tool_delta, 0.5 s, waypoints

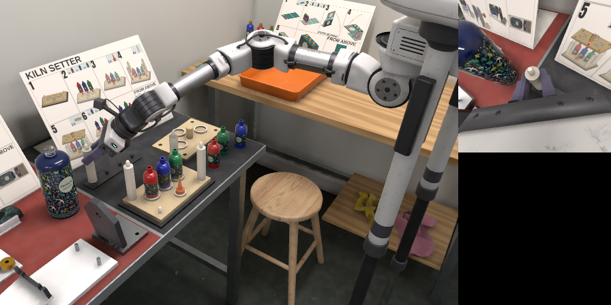R -358 668 939, -76 65 -9, -12 0 99, 23. Camera 1564, 1 57 82, 100 -3 0

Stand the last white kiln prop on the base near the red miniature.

R547476421500500500477
